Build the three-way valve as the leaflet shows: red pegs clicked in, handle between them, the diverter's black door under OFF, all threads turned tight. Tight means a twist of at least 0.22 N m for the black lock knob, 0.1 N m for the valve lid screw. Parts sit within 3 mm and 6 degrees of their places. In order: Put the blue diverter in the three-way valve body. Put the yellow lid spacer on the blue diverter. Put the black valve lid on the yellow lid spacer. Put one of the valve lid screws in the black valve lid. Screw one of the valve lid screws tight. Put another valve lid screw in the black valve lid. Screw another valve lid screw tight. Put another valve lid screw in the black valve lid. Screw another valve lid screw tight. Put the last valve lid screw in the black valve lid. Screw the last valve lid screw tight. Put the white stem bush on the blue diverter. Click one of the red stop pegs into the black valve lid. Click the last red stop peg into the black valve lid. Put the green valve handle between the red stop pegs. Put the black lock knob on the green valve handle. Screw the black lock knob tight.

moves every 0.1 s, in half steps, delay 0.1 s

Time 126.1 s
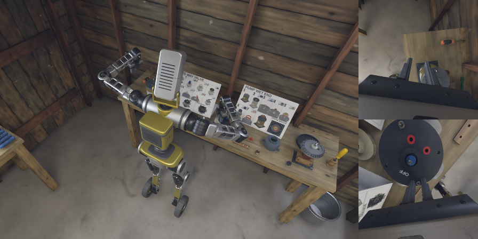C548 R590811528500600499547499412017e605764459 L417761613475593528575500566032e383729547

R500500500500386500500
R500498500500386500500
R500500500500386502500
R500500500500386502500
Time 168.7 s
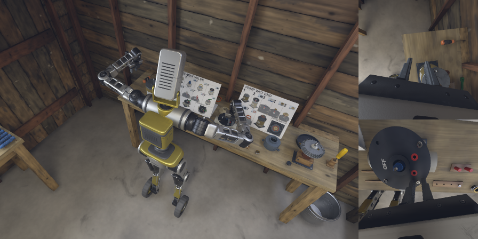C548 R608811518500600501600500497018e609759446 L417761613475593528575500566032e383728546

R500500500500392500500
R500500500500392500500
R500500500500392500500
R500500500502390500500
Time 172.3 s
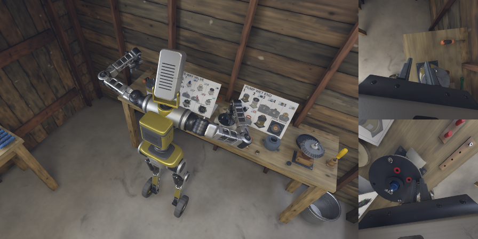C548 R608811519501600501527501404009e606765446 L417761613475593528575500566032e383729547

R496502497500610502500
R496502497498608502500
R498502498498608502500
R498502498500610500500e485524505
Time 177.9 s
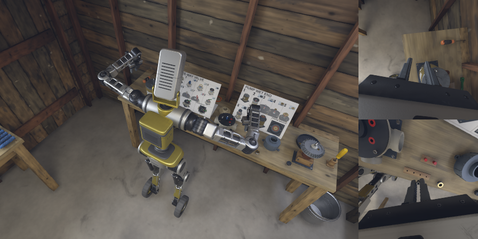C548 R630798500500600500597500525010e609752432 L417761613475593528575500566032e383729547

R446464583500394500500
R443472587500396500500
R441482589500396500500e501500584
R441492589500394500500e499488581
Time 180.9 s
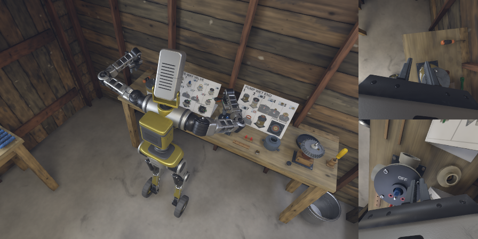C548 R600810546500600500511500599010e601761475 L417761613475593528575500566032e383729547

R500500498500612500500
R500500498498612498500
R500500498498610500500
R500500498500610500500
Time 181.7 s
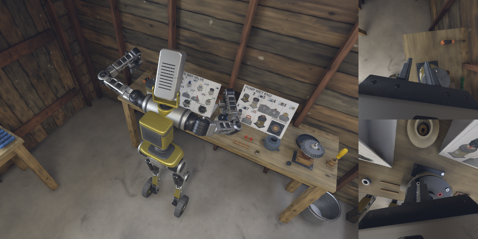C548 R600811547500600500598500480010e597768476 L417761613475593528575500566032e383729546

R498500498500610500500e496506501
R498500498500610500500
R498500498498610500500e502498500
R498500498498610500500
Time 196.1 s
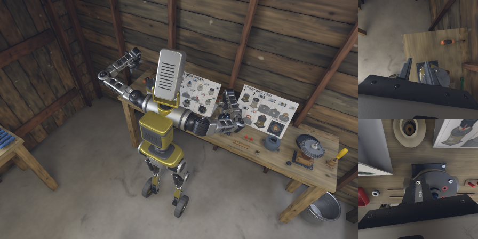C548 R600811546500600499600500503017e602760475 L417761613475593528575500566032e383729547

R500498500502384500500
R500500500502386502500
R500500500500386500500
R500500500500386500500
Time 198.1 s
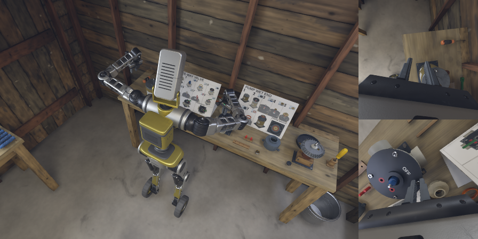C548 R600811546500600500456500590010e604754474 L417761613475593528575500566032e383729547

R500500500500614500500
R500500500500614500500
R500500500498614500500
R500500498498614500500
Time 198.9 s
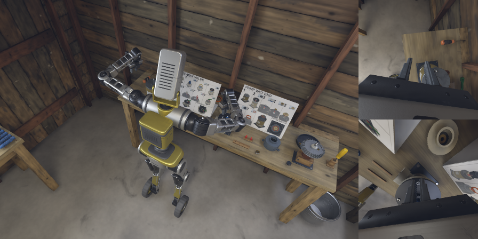C548 R600811546500600500595500530010e602759475 L417761613475593528575500566032e383729546

R500500498498614500500
R498500498498614500500
R498500498500614500500
R498500498500614500500
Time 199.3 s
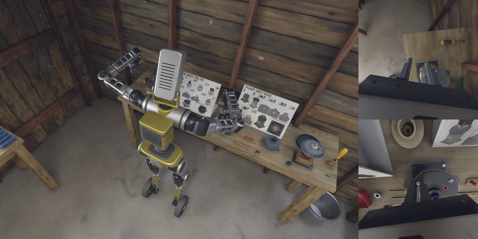C548 R600811546500600499585500447010e601762475 L417761613475593528575500566032e383729547

R498500498498614500500e487522502
R498500498498616500500
R498500500500616500500
R498500500500614500500
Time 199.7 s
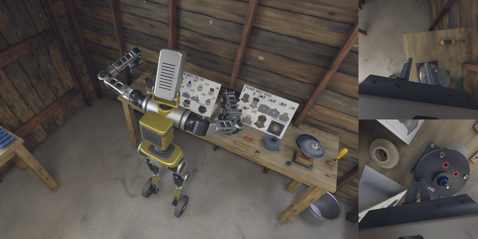C548 R600811546500600500515500401010e599766475 L417761613475593528575500566032e383729547

R498500500500614500500
R498500500500614500500
R498500500500614500500
R498500500500606500500
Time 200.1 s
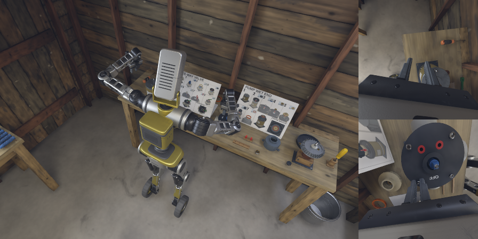C548 R600811546500600500435500424010e596770475 L417761613475593528575500566032e383729547

R498500500500566500500
R498500500500524502500
hold
hold
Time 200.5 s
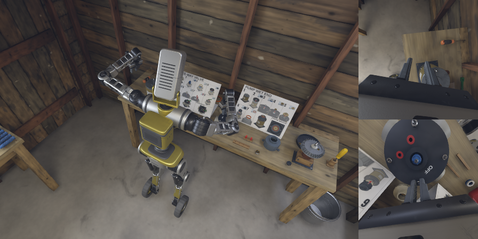C548 R600811546500600500410500457010e595771476 L417761613475593528575500566032e383729547

R498500500500498500510
R498500500500498500508
R500500500
hold
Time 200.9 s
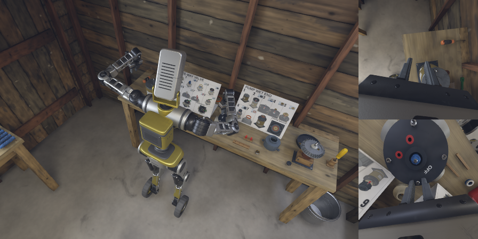C548 R600811546500600500410500456018e595771476 L417761613475593528575500566032e383729547

R502500500500476500500
R500500500500430500500
R500500500500398500500
R500498500500388500500
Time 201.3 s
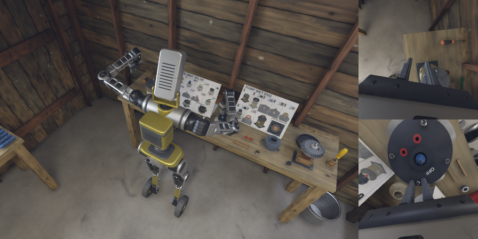C548 R600811546500600500430500428018e597769475 L417761613475593528575500566032e383729546

R500498500500388502500
R500500500500388502500
R500500500502388500500e507490497
R500500500502388500500
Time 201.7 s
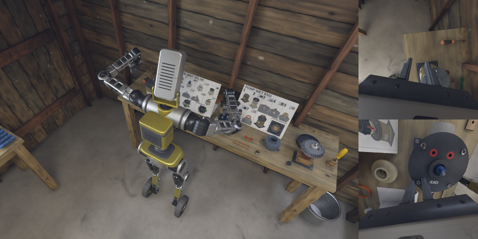C548 R600811546500600499507499400018e599765475 L417761613475593528575500566032e383728546

R500500500500388500500
R502500500500388500500
R500500500500388502500
R500500500500388500500
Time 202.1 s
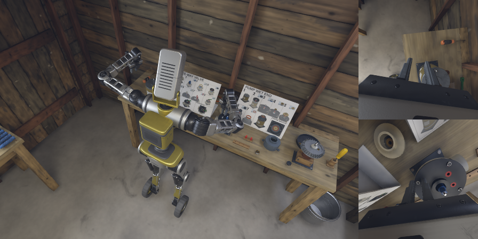C548 R600811546500600499579500439018e601762475 L417761613475593528575500566032e383728546

R500500500500388500500
R500498500500388500500
R500500500500388502500
R500500500500386502500
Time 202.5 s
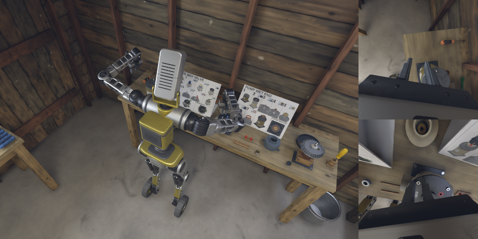C548 R600811546501600499598500519018e603758475 L417761613475593528575500566032e383728546

R500500500502388500500
R500500500502388500500
R500500500500388500500
R502500500500388500500
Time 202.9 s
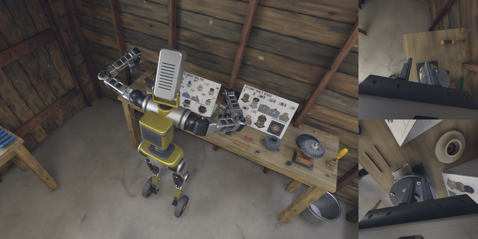C548 R600811546501600500551500586018e604756474 L417761613475593528575500566032e383728546

R500500502500388502500
R500500500500388502500
R500500500500386500500
R500498500500386500500
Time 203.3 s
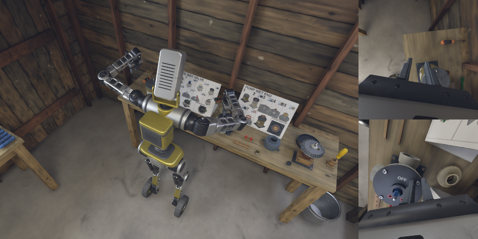C548 R600811546500600500470500595018e605753474 L417761613475593528575500566032e383728546

R500498500500414500483
R500500500500458500500
hold
hold
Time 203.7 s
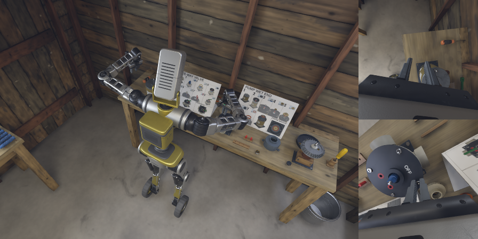C548 R600811546500600500427500568009e605752474 L417761613475593528575500566032e383728546

R500500500500526500500
R500500500500570500500e496514499
R500500500500602500500
R500502500500612500500
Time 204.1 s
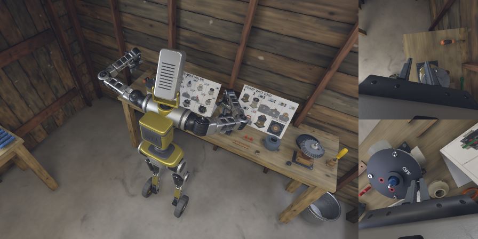C548 R600811546500600500454500589009e604754474 L417761613475593528575500566032e383729546

R500502500500612500500
R500502500500612500500
R500502500500612500500
R500502500498612500500
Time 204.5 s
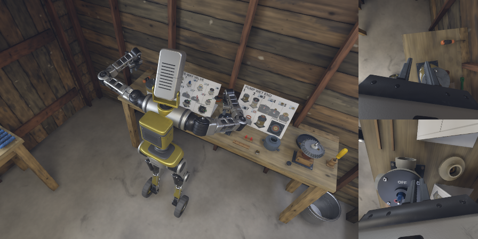C548 R600811546500600500536500593009e604756474 L417761613475593528575500566032e383729546

R500502498498614500500
R500502498500614500500
R500502498500612500500
R500502498500612500500
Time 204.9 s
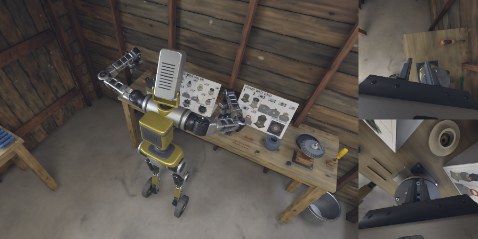C548 R600811546500600500594500535009e603759475 L417761613475593528575500566032e383729547

R500502498498612500500
R498502498498612500500
R498502498498612500500
R498502498498612500500e489520502
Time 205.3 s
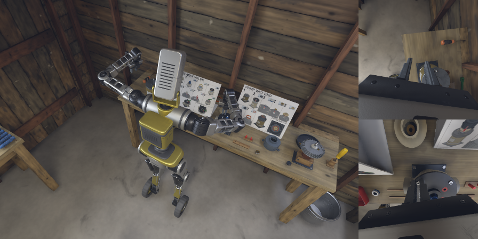C548 R600811546500600500588500453009e601761475 L417761613475593528575500566032e383729546

R498502498498612500500
R498502498500612500500
R498502500500612500500
R498502500498612500500
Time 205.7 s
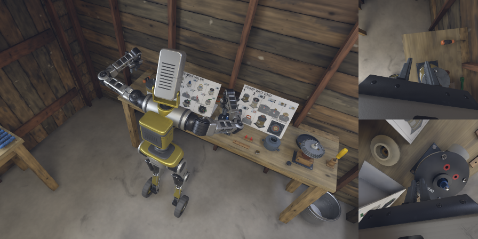C548 R600811546500600500523500403009e599765475 L417761613475593528575500566032e383729546

R498502500498614500500
R498502500500614500500
R500502500500614500500
R500502498500612500500e483524505
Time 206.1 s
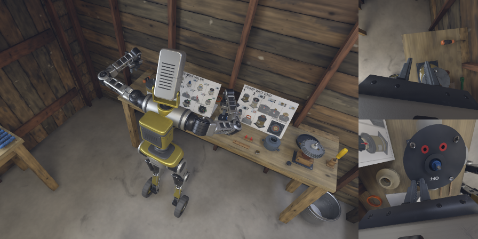C548 R600811547500600500443500418010e597768475 L417761613475593528575500566032e383729546

R500502498500588500500
R498502500500542500500
R498502500500512502500
hold
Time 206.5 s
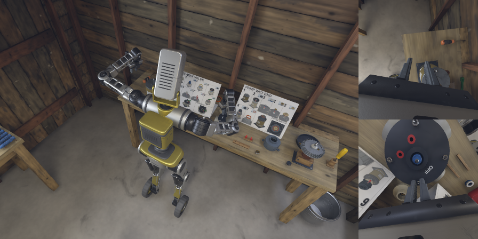C548 R600811546500600500410500456009e595771476 L417761613475593528575500566032e383729546

hold
R498502500498500500510
R498502500498500500508
R500500500
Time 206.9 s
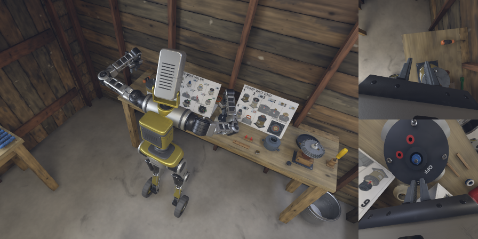C548 R600811546500600500410500456019e595771476 L417761613475593528575500566032e383729546

hold
R500490500500496500500
R502470500500494500500
R505448493496480497500
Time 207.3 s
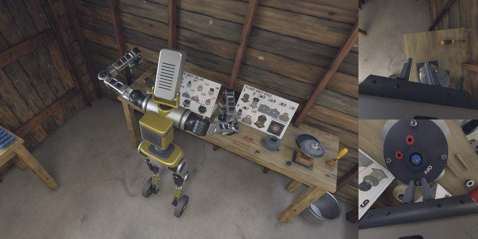C548 R600810546500600499411499455017e596770476 L417761613475593528575500566032e383729546

R512430480491460494500e531450500
R522426461488446490500e548428483
R533432441486440487500e554420459
R540444428486436485500e552422439
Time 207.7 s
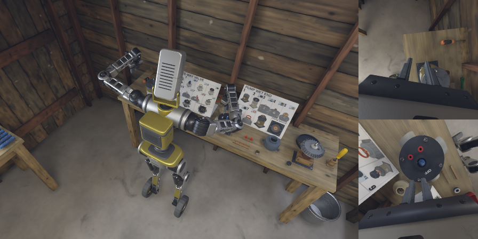C548 R603795540507600494429501429017e604757472 L417761613475593528575500566032e383729547

R545454421488434486500e545428423
R548464416491436484500e537434409
R549474414493436482500e527448399
R546482419495438483500
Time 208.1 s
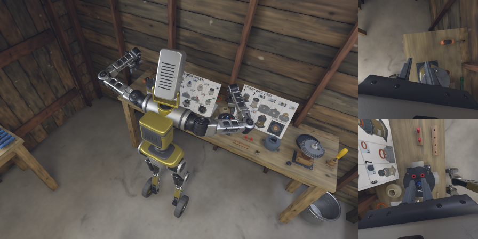C548 R613786522523597493471500404017e613743453 L417761613475593528575500566032e383729547

R542486429497444485500
R535492444498456487500
R524496462500470492500
R514498480501482496500
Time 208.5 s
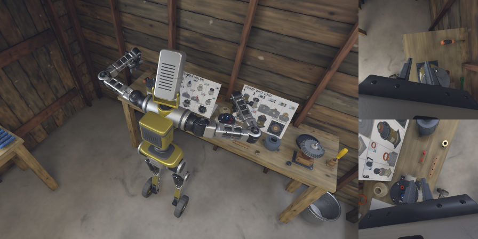C548 R621783508534594503509500400017e613739435 L417761613475593528575500566032e384729547

R505500493
hold
hold
R500500500
hold
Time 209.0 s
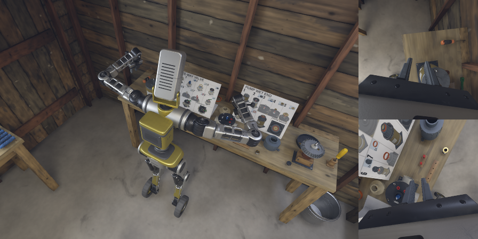C548 R622783506535594505514500401017e612738433 L417761613475593528575500566032e384729547

L500504498498504500500
L503506496494510499500
L503510494492514499500
L505512493491518496500
L506516489489522496500
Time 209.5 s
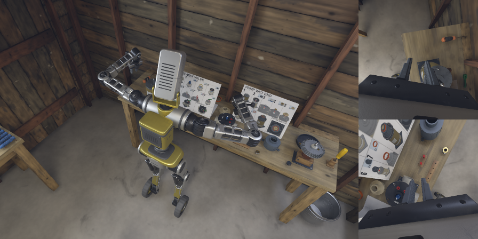C548 R622783506535594505514500401017e612738432 L418763612478594526580502560032e383730546

L507516487487526495500
L508518487485530493500
L511520486485534491500
L510520481485540491500
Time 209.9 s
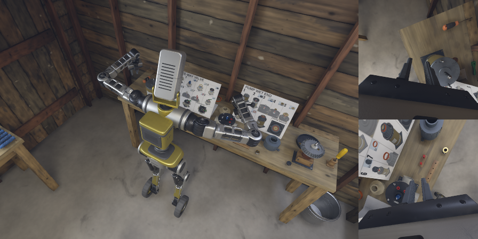C548 R622783506535594505514500401017e612738433 L420766609487597520591503541032e382731544

L510520479486544489500
L512518480486546487500
L514518480486548485500
L514516478489550482500e490502486
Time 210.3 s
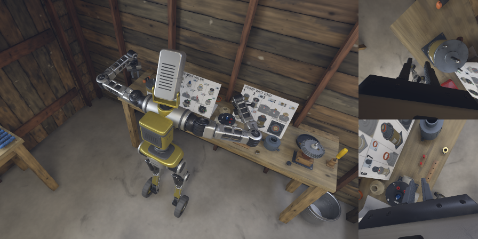C548 R622783506535594505514500401017e612738433 L422771605501599511600498509032e380733542

Re502494500 L515512476492554478500e489498482
L515508476496554477500e489502484
Re502502500 L514506478499556475500e489502482
L514502480503556474500e489502482
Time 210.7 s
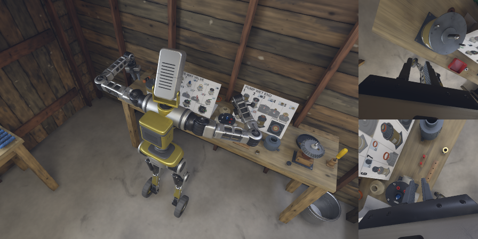C548 R622784506535594505514500401017e612738432 L425773600520598502593482469032e378733538

Re502500500 L512498480507556473500e488498477
L510494478510554469500e488498477
L506494477512550468500e487494473
Re500504498 L502494476513546466500e487490471
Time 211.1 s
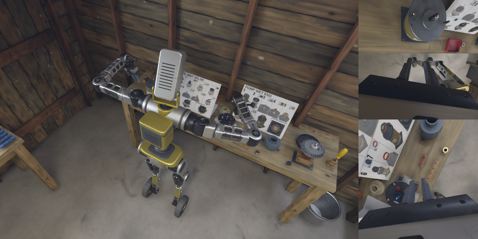C548 R622783506535594505514500401017e612737432 L428772595540592495567467434032e375732533

Re500508498 L492494476515540464500e486482467
L471494482518528467500e486476457
L428496495522508480500e484462444
L364500507526484505500e485452430
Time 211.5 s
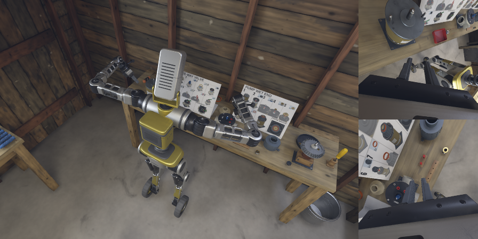C548 R622783506535594505514500401017e612739433 L423771591559580493540464416032e372727523

L307496508527466531500e491436419
L277480495523458549500e499428416
L288458478518460556500e511418429
L337450467511472549500e522416447
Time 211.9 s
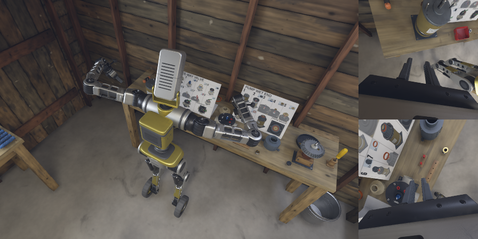C548 R622783506535594505514500401017e612738433 L381768591536591521565492425032e372711506

L406458468502486533500e528424471
L464476473495496517500e528434491
L500492480491500506500e529440506
L515498483491502502500e528448511
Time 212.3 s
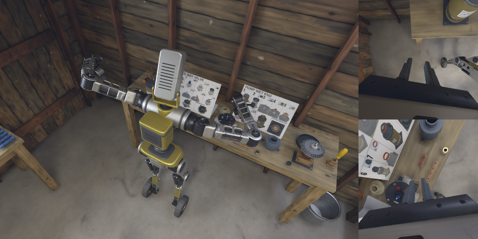C548 R622783506535594505514500401017e612738433 L364760585514596524572507431032e378696503

L519498485492502500500e528454513
L519498487492502500500e527458517
L516500491492502500500e527464519
L514500492494502501500e527468519
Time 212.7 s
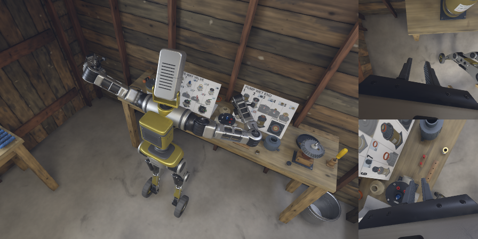C548 R622783506535594505514500401017e612738433 L368760582513597518571504429032e384687507

L513500494494500501500e523474517
L511500496e521478516
L511500496496500499500e518482514
L507500495496500499500e514486511
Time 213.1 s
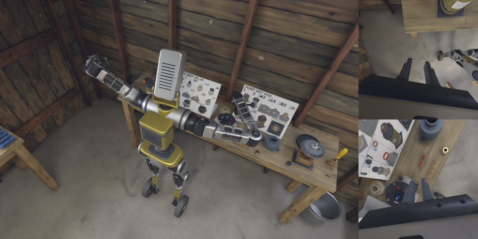C548 R622783506535594505514500401017e612739433 L371760581513598514571501429032e389682510

L506500499e510490510
L504502499498500502500
L502500500
hold
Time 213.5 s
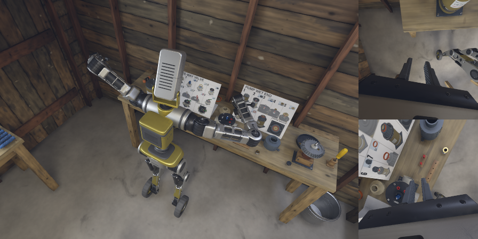C548 R622783506535594505514500401017e612739433 L372760581512599512570500429032e391680512

hold
hold
B507500495
B522500486
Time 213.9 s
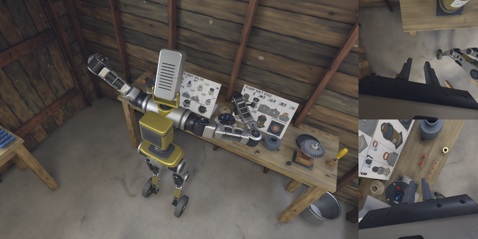C548 R623783506535594505513500401017e612739433 L372760582512598512570500429032e391680513

B536499478
B540499476
R502502500 B534499480
B518500488
